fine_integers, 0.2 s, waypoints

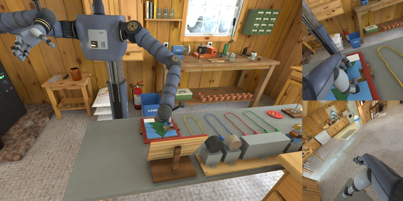R 530 -55 1310, 53 67 -52, 71 -69 -17, 96, tips 15 -12 123, 21 106 124, 4 106 125, -13 107 122, -28 104 102. L 346 488 854, -15 33 -93, 90 43 1, 24, tips 17 -20 107, 16 -74 108, 6 -45 63, -10 -43 56, -22 -42 51. Base. Camera 1040 457 1428, -85 -10 -51, -13 99 2
53001,-5485,131032,-22166,-8174,-11358,9600,1493,-1206,12306,2112,10564,12424,394,10632,12533,-1255,10667,12163,-2816,10435,10224,34575,48846,85437,-15016,-23834,-2876,2441,1658,-1988,10679,1634,-7395,10791,606,-4464,6298,-1047,-4327,5572,-2192,-4151,5096,0,0,0

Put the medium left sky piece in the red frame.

53011,-5486,131028,-22161,-8180,-11380,9600,1492,-1200,12307,2113,10562,12425,393,10631,12533,-1256,10666,12164,-2816,10434,10224,34345,50321,84418,-16825,-22732,-3087,917,1694,-2877,10389,1766,-6482,10475,607,-4472,6300,-1068,-4361,5543,-2149,-4147,5098,-6,5,-1
